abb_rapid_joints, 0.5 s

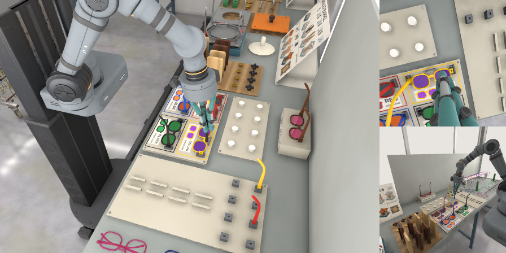R joints 60 -75 23 106 -18 45 -21, 535 -45 120, 21 -1 -98, 48 -87 11, 5. Torso joints 731. Camera 657 -666 768, -20 67 -72, 96 28 0
MoveAbsJ [59.6,-75.3,23.4,106.5,-17.8,45.2,-21.5], vmax, fine, tool0;
g_MoveTo 5.2;
Set_torso [730.7];

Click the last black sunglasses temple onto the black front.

MoveAbsJ [57.9,-93.6,15.8,122.5,-22.5,38.6,6.0], vmax, fine, tool0;
g_MoveTo 0.0;
